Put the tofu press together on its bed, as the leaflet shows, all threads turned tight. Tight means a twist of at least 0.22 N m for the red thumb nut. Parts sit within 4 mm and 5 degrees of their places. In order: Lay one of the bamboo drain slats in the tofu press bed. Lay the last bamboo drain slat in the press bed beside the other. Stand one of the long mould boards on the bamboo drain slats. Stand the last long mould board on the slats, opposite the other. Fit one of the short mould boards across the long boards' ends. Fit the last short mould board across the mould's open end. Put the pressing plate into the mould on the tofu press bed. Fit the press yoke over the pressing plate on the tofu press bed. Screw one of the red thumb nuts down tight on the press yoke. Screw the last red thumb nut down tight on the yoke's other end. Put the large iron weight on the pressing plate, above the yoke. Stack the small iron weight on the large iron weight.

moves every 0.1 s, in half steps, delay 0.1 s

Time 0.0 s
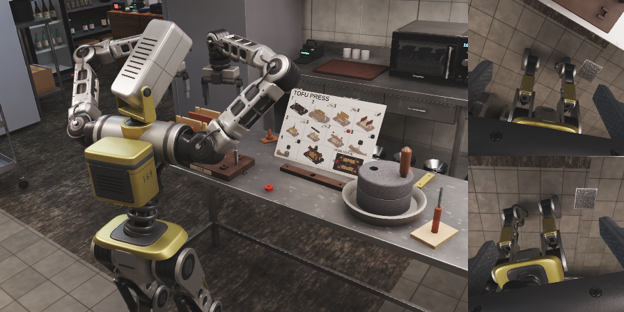C527 R485635612500600500591500459110e529593556 L436640658500600500592500460110e366599653

hold
R500494500 L500494500
R500482500e500482500 L500482500e500482500
R500470500e500466500 L500470500e500468500
R500468500e502464500 L500468500e500464502
R500480500e502478500 L500480500e500478502
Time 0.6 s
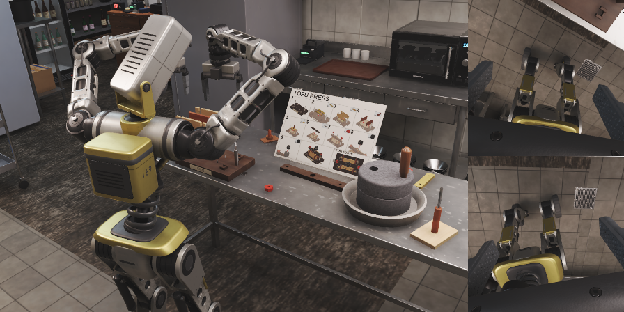C527 R485629612501600500591499459110e529587556 L436634658500600500592500460110e366594653

hold
R500500500
hold
hold
hold
L490514510500492500460
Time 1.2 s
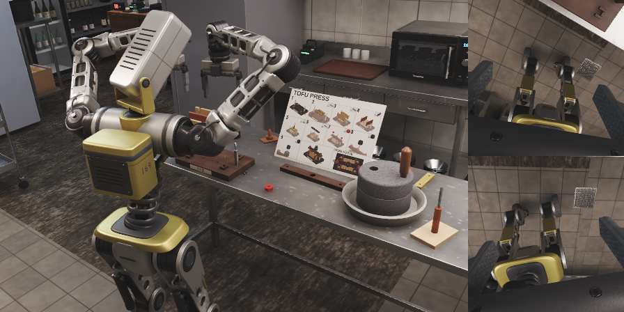C527 R485628612500600500591500459110e529586556 L436634658500600500592500460110e366593653

L479532520500484500460
L472546529500478500460
L466554536500474500471
L461562541500470500500
L456568546500468500500e458530506
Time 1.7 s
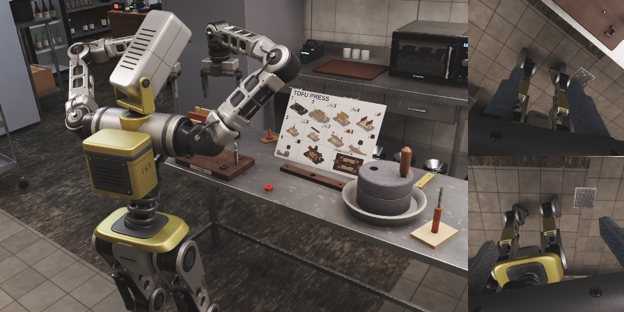C527 R485628612500600500591500459110e529586556 L428646666500600500598500480048e357599656

L453572548500466500500e458530504
L453574548500464500500e460532504
L453574548500464500500
L451574549500464500500
L451572549500464500500
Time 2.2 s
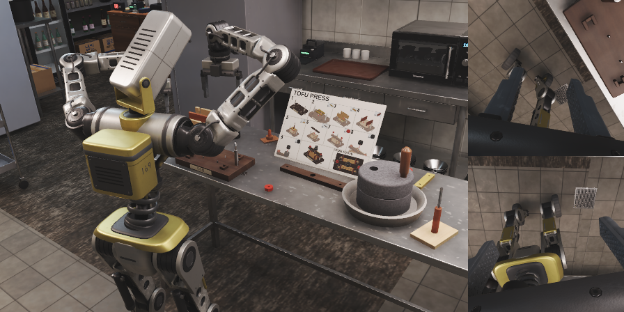C527 R485628612500600500591500459110e529586556 L416666680500600500599500513048e347609657

L453572548500464500500
L455574548502464500500
L453574549502464500500
L453572548500464500500e485526501
L453572548500464500500e491524502
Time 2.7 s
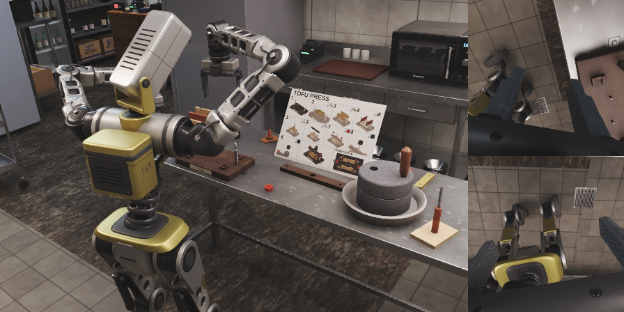C527 R485628612500600500591500459110e529586556 L403687693500600500589500546048e341618658

L455572548502466500500
L456570546502466500500
L459562542500468500500
L461558539500472500500
L466552534500476500500
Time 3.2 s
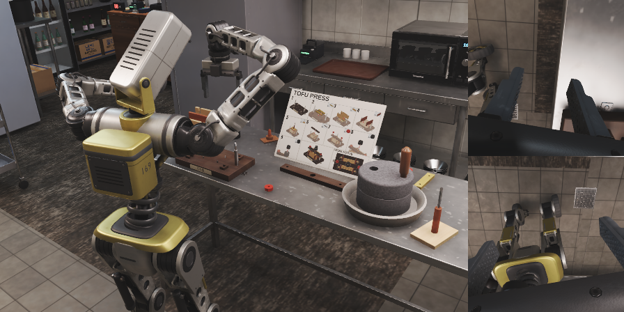C527 R485628612500600500591500459110e529586556 L391705705500600500571500571048e341626660

L472546529502478500500
L476538526502482500500
L479532522500484500500
L489518514
hold
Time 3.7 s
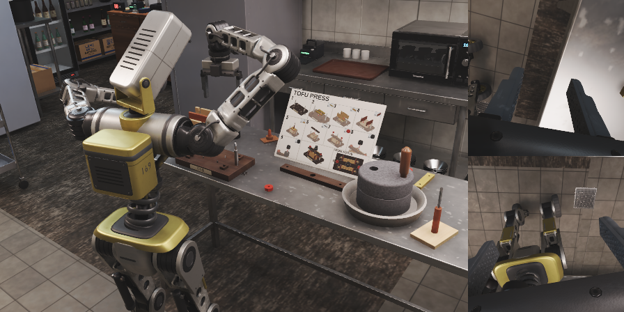C527 R485628612500600500591500459110e529586556 L385715711500600500558500581048e343631661

hold
hold
B501500500
B509500498
B524500494
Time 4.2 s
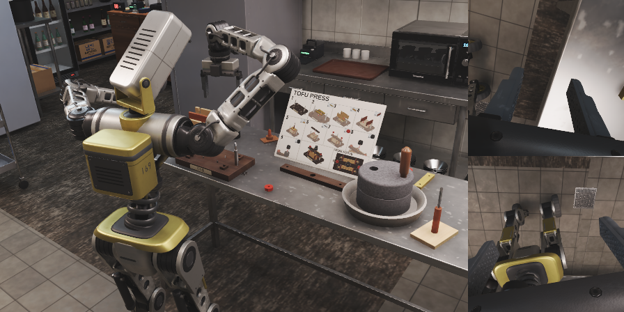C527 R485628612501600500591500459110e530586557 L386714712500600500559500581048e343631662

B539500490
B549499488
B552499487
B548499488
B536500491
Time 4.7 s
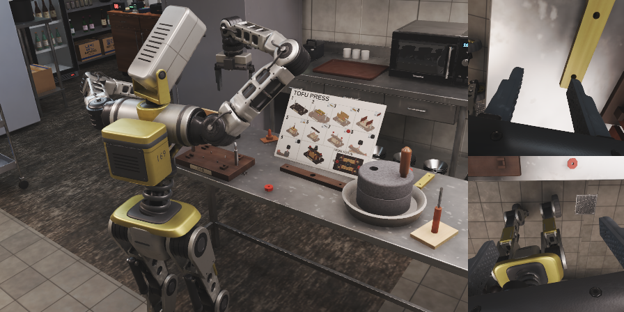C527 R498628633500600500589500455110e540586575 L404714736500600500562500578048e358631687

B520500495
hold
hold
hold
hold
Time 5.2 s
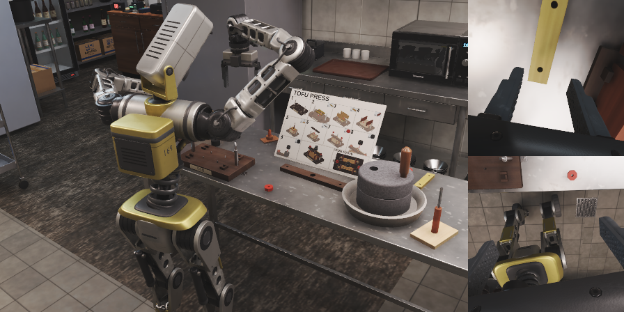C527 R501628636500600500589500455110e542586578 L407714741500600500563500578048e362631692

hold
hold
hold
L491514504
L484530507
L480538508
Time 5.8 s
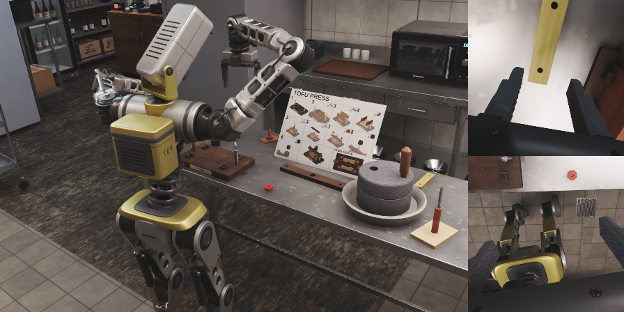C527 R501628636500600500589500455110e542586578 L406716741500600500563500578048e362633693

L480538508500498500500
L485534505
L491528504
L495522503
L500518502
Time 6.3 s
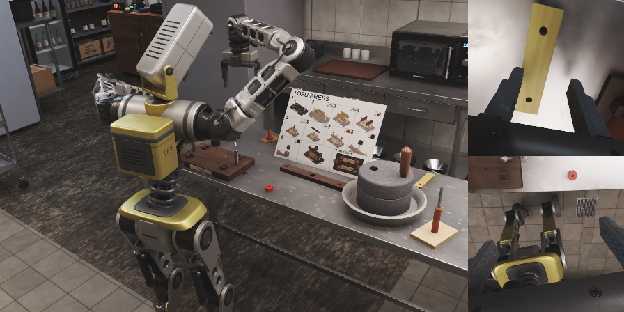C527 R501628636500600500589500455110e542586578 L402725743500600500562500578048e362637693

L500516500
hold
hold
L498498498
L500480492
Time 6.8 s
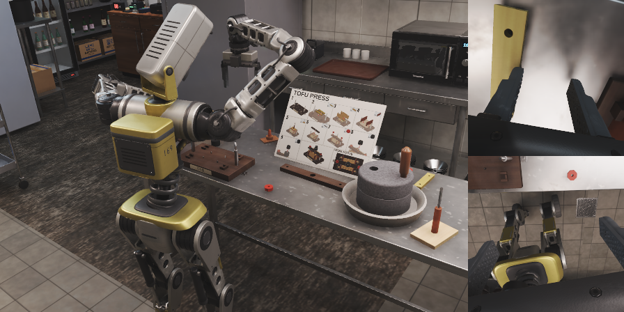C527 R501628636500600500589500455110e542587578 L402725743499600499562501578048e363637693

L499468475
L499470457502498498500
L497478454
L500484461500498498500e465498483
L501488467
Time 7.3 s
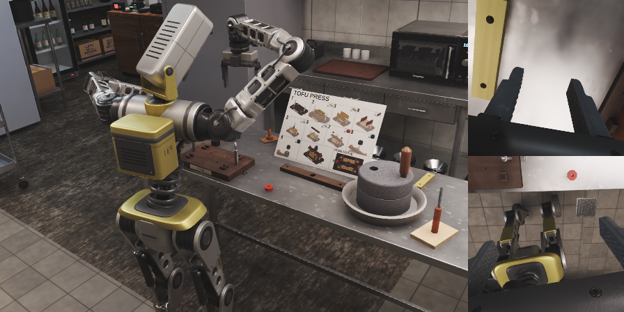C527 R501628636500600500589500455110e542586578 L401719734500600501562499579048e353633689

L499492473
L499496485
L499500496500500500500
hold
hold
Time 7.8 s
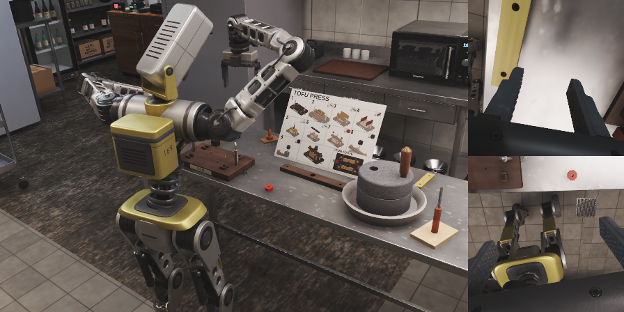C527 R501628636500600500589500455110e542586578 L401717730501600501561499579048e350633687

L484508487500502500500
L471518474500506502500
L462524468500508502500
L463524470498508500500
L472524476
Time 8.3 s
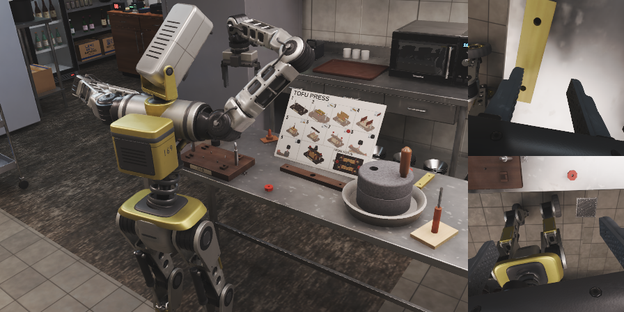C527 R501628636500600500589500455110e542586578 L394722724500600500565500576048e344635683

L483526484500502500500
L493524493
L498520500
L500512500
L500504500
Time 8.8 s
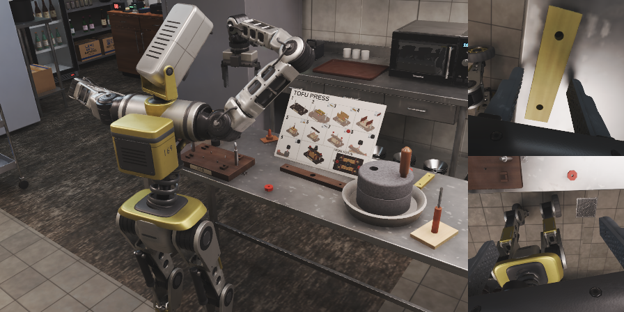C527 R501628636500600500589500455110e542586578 L392727722500600500566500575048e343636683

hold
hold
L500500500500500500468
hold
hold
hold
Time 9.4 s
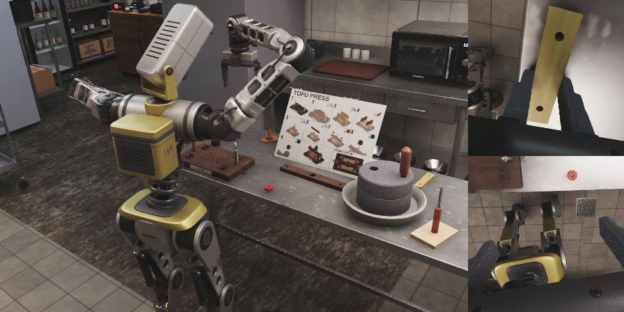C527 R501628636500600500589500455110e542586578 L392727722500600500566500575027e343636683

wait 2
L500488500
L500468502
L501454506500496500500
L500452510500488500500
L500450520500480500500
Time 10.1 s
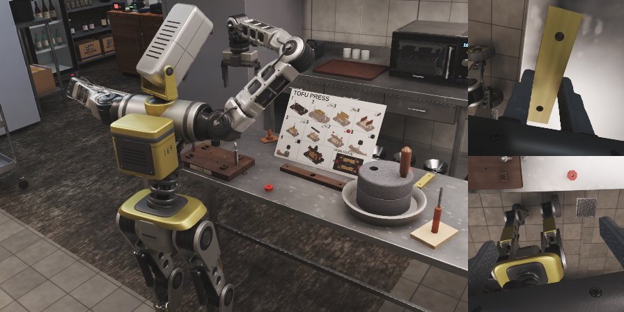C527 R501628636500600500589500455110e542586578 L392720723500600500564500577027e341634681

L500444531500470500500
L501440537500464500500
L500438539500464502500
L500438541500464502500
L500438541500464500500
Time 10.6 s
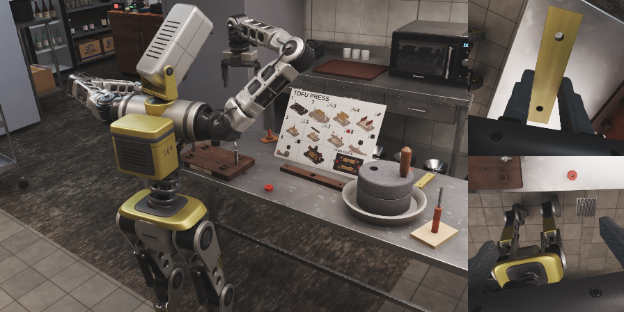C527 R501628636500600500589500455110e542586578 L392704731500600500539500592027e343630682

L501440537500464500500
L501442535500466500500
L500450531500470500500
L500456529500474500500
L500470520500482500500
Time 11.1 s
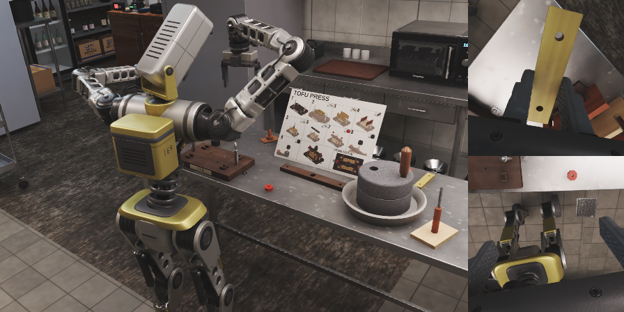C527 R501628636500600500589500455110e542586578 L392689741500600500508500600027e348626685

L500486508
hold
hold
hold
B498500498
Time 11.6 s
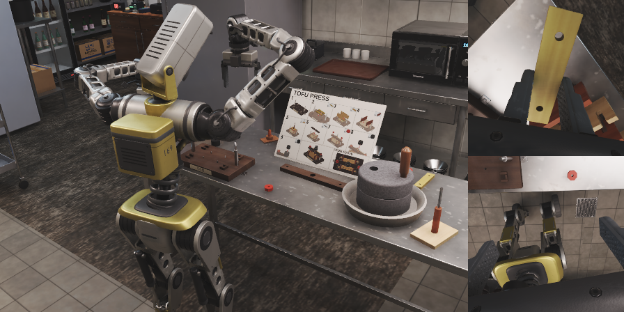C527 R501628636500600500589500455110e542586578 L392686743500600500502500600027e348626685

B495500490
B490500479
Le502494500 B486500468
L502498498 B481501458
R500500498 B476501448
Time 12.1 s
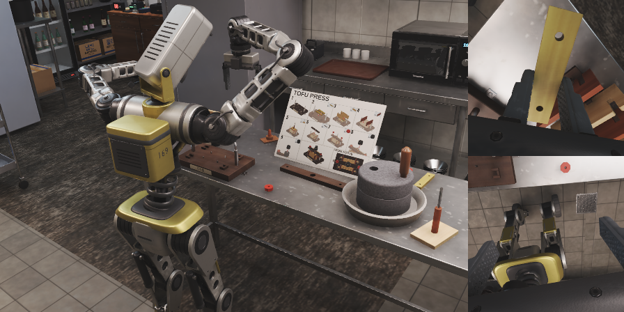C527 R502628624500600500585500447110e538586563 L404686741500600500512500599027e355625687

L502500500 B473502440
B470502434
R500500498 B468502428
B466502424
B465503422
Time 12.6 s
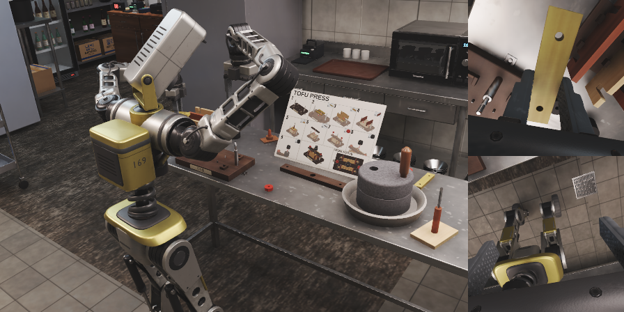C527 R500628591500600500568500427110e519587523 L435687729500600500537500593027e375625690

L500500500 B464503422
L500500500 B465502423
B466502425
B468502429
B471502435
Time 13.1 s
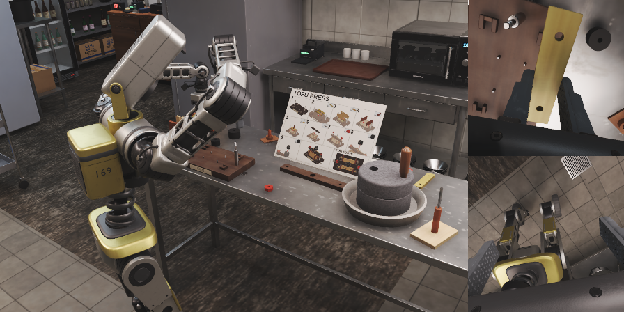C527 R488628556500600500545500410110e486587485 L464686706500600500562500579027e396625686

B475502443
L500502502 B478501451
R502500502 B482501460
L498500502 B486500470
B491500481
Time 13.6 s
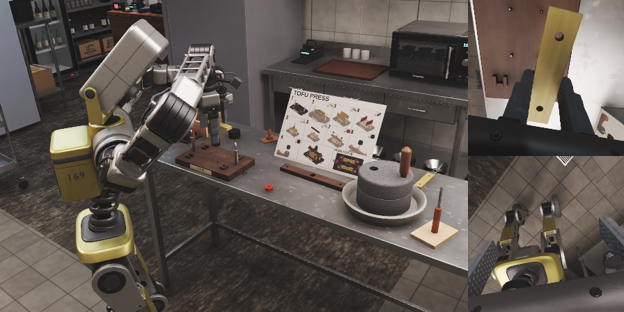C527 R475628537500600500528500404110e462587467 L478686689500600500574500567027e407625682

R502500502 B497500492
L500500502
hold
hold
R498500500
